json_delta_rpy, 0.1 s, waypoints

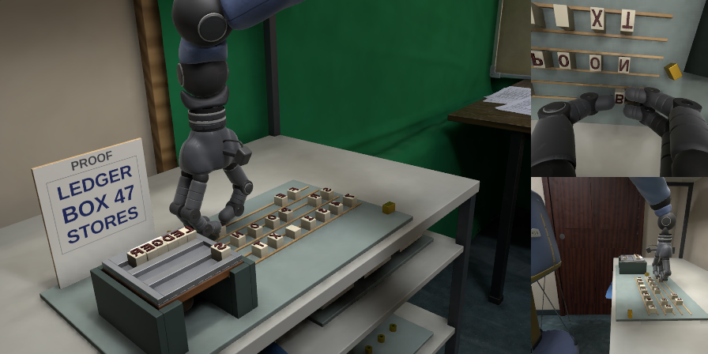R 805 -87 28, 0 0 -100, -13 99 0, 13, tips 0 -18 159, 15 17 160, -15 17 160. Base. Camera 125 316 421, 74 -56 -37, -62 -79 -5

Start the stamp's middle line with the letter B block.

{"arm": {"position": {"x": -0.5, "y": 0.2, "z": 0.6}, "rotation": {"roll": 0.0, "pitch": 0.0, "yaw": 0.1}, "grip": 0.03, "thumb": {"thumb_x": 0.0, "thumb_y": 4.4, "thumb_z": 0.0}, "index": {"index_x": 0.0, "index_y": -5.0, "index_z": 0.0}, "middle": {"middle_x": 0.0, "middle_y": -5.0, "middle_z": 0.0}}}
